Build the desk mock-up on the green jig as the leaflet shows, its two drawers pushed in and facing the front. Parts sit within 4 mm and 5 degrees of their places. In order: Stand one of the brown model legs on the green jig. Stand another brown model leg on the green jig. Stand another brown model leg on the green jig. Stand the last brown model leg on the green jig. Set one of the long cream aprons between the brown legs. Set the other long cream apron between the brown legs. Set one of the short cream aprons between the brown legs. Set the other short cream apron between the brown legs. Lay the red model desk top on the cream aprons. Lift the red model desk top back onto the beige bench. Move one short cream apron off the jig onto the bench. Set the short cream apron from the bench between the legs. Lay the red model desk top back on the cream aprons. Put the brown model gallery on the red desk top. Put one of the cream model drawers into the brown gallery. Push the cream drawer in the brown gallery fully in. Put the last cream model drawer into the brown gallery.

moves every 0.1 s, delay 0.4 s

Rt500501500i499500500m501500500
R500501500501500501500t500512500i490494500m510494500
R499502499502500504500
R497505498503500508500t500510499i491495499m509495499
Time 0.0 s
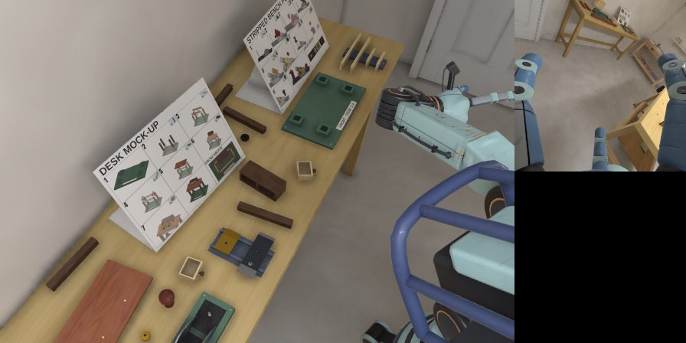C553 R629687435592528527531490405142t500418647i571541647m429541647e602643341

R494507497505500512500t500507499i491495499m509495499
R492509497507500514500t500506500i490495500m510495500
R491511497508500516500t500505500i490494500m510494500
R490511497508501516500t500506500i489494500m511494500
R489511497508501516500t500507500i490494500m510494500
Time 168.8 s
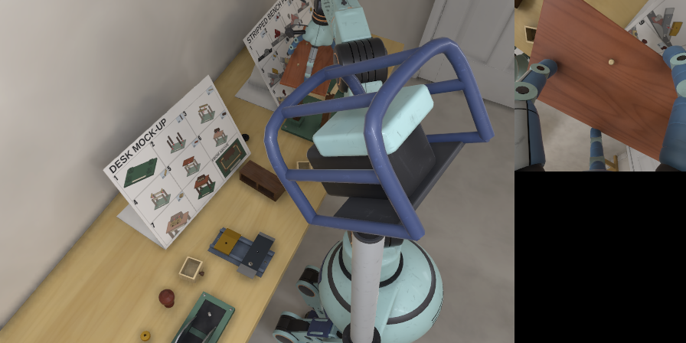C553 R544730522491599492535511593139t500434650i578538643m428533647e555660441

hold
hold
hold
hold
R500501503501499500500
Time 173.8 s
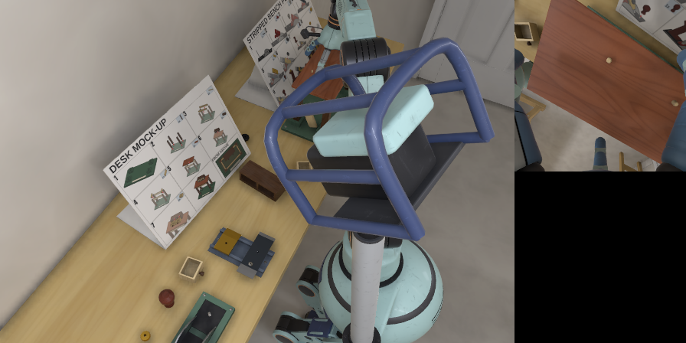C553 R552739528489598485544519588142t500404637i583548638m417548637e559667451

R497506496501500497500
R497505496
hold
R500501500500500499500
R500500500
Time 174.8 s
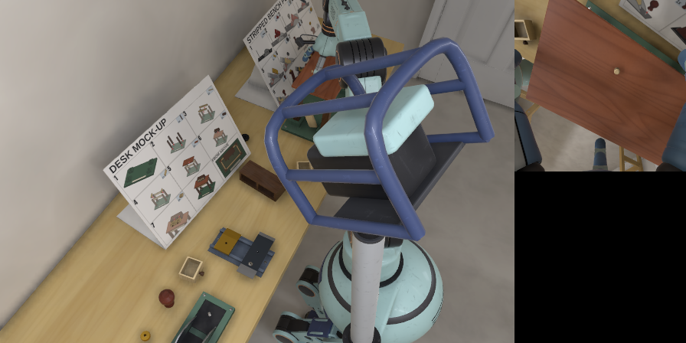C553 R550742525496599486545514588142t500402637i584549637m415549637e556665448

hold
R500499500500500500500
hold
R500500500
Rt500506504i495497504m505497504
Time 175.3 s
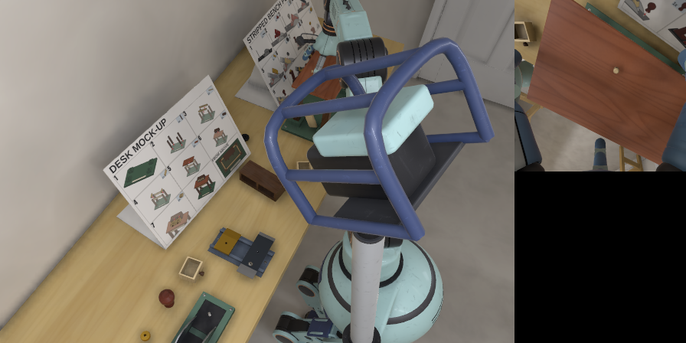C553 R550741525494599487546514588142t500402637i584549637m415549637e556665448

Rt500504502i495497503
Rt500504503i496498503
Rt500502501i497498502m504498502
Ri500500501m501500500
Rt500502501i497499502m504497503
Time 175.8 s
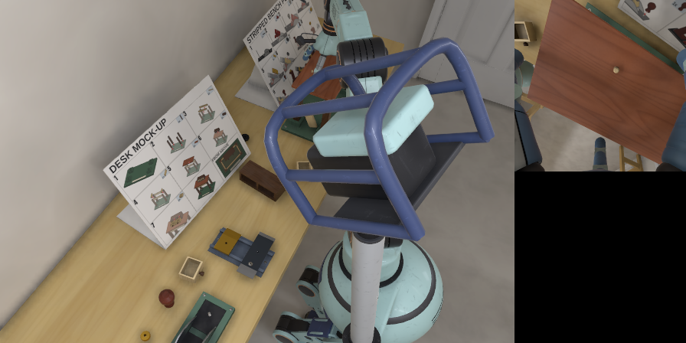C553 R550741525494599487546514588142t500407639i580546640m419547640e556665448

Rt500503502i497499502m502498502
R500500501t500503502i496498503m503498502
Rt500503503i501500500m499501500
R501500501t500503502i501500499m499501499
Rt500504502
Rt500504502
Rt500503502
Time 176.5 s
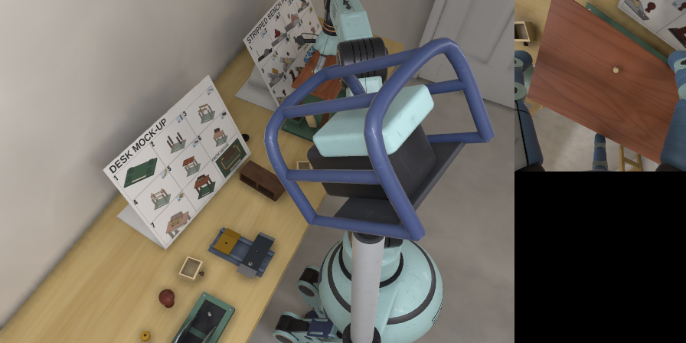C553 R550741526494599487546514588142t500411643i578545642m422544642e556665448

Ri501501500
Rt500502501i501501499
Rt500502501
hold
Rt500499499i497498502m502499501
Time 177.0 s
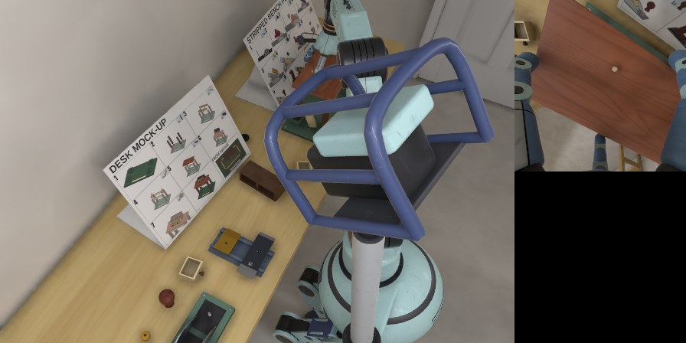C553 R550741526494599487546514588142t500416646i579545641m421545641e556665448

Rt500502500i492496505m507496504
Rt500501500i497499502m503498502
Rt500500501i502501499m498501499
hold
Rt500501500
Rt500503500i501501499
Rm500501500
Rt500500499
